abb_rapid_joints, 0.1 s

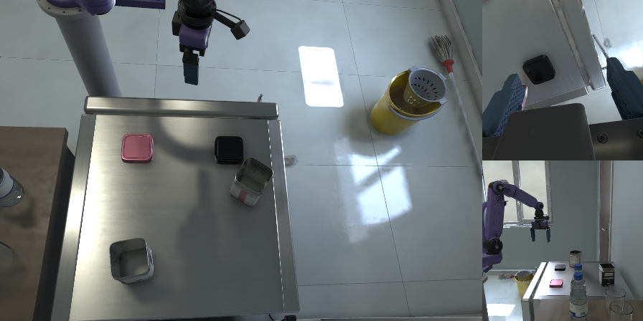R joints -47 -2 6 111 1 62 151, 293 337 1090, 0 2 -100, -98 21 0, 94. Camera 813 323 1726, -40 14 -91, 5 99 14
MoveAbsJ [-47.4,-1.8,6.4,110.9,0.8,61.9,150.6], vmax, fine, tool0;
g_MoveTo 94.0;

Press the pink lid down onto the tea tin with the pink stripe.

MoveAbsJ [-46.5,-3.0,6.4,114.8,-3.3,58.6,145.0], vmax, fine, tool0;
